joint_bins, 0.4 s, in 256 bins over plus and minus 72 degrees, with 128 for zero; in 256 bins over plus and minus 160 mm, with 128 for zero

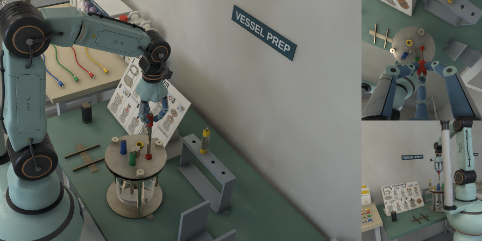R joints 6 -5 116 1 65 90, 351 -33 1174, 0 0 -100, -9 -100 0, 13, tips 0 -14 146, 13 8 146, -13 7 146. Torso joints 314. Base. Camera -193 -899 2036, 46 61 -65, 83 -55 8

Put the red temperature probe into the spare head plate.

128 135 138 128 111 128 0 128 128 128 128 128 128 128 128 128 128 128 128 128
